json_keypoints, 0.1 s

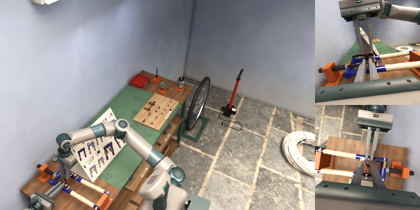R 662 14 159, 0 21 -98, 100 -1 -1, 28. L 665 56 118, -1 -98 -20, -100 1 0, 11. Base. Camera -173 645 1568, 30 -69 -66, -89 -45 6
{"right": {"points": [662.1, -11.1, 276.9, 637.4, 14.0, 159.6, 685.7, 13.6, 159.3]}, "left": {"points": [665.8, 173.2, 141.1, 649.2, 55.7, 117.6, 680.4, 55.4, 117.6]}, "base": [0.0, 0.0, 0.000]}

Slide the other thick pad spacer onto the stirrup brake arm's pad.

{"right": {"points": [660.4, -11.2, 260.9, 638.5, 15.0, 143.3, 686.7, 11.9, 143.6]}, "left": {"points": [665.0, 172.6, 143.5, 653.5, 55.0, 120.0, 673.5, 54.8, 120.0]}}
